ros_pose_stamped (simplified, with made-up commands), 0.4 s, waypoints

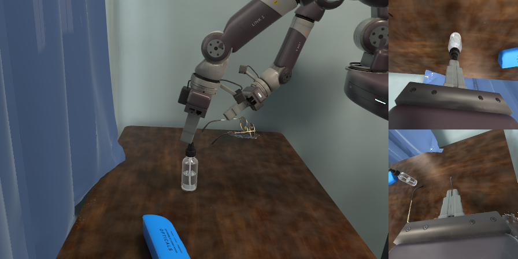R 485 -181 111, 75 28 -60, 20 -96 -21, 1. L 622 108 140, 25 -3 -97, 13 99 0, 0. Camera 636 869 432, -4 -94 -34, -100 2 5
right_pose: {position: {x: 0.4847, y: -0.1810, z: 0.1114}, orientation: {x: -0.894, y: -0.045, z: -0.424, w: 0.138}}
right_gripper: {position: 0.0008}
left_pose: {position: {x: 0.6219, y: 0.1077, z: 0.1397}, orientation: {x: 0.065, y: 0.990, z: -0.009, w: 0.125}}
left_gripper: {position: 0.0000}

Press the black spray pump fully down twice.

right_pose: {position: {x: 0.4854, y: -0.1811, z: 0.1110}, orientation: {x: -0.896, y: -0.050, z: -0.420, w: 0.139}}
right_gripper: {position: 0.0000}
left_pose: {position: {x: 0.6200, y: 0.1075, z: 0.1197}, orientation: {x: 0.065, y: 0.991, z: -0.010, w: 0.120}}
